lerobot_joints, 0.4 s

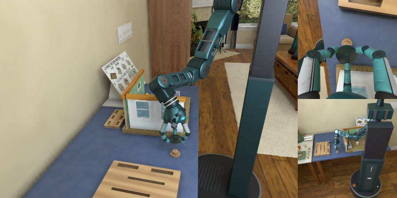R joints -69 31 67 41 -102 88, 176 454 87, -2 0 -100, 98 -20 -2, 49, tips 0 -35 152, 28 16 152, -27 16 152. Torso joints 738. Base. Camera -61 1133 631, 41 -80 -44, -90 -44 -5
{"j1.pos": -68.9, "j2.pos": 30.9, "j3.pos": 66.7, "j4.pos": 41.5, "j5.pos": -101.9, "j6.pos": 87.7, "grip.pos": 33, "thumb_x.pos": 0.0, "thumb_y.pos": -34.7, "thumb_z.pos": 152.1, "index_x.pos": 28.0, "index_y.pos": 16.2, "index_z.pos": 151.7, "middle_x.pos": -27.2, "middle_y.pos": 15.7, "middle_z.pos": 152.1, "t1.pos": 738.1, "forward.pos": 0.0, "left.pos": 0.0, "turn_left.pos": 0.0}

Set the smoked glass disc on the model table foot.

{"j1.pos": -62.4, "j2.pos": 27.1, "j3.pos": 96.0, "j4.pos": 48.9, "j5.pos": -110.0, "j6.pos": 116.4, "grip.pos": 23, "thumb_x.pos": 0.0, "thumb_y.pos": -22.1, "thumb_z.pos": 148.5, "index_x.pos": 13.3, "index_y.pos": 7.9, "index_z.pos": 146.3, "middle_x.pos": -11.9, "middle_y.pos": 6.7, "middle_z.pos": 145.9, "t1.pos": 738.1, "forward.pos": 0.2, "left.pos": 0.0, "turn_left.pos": 0.0}
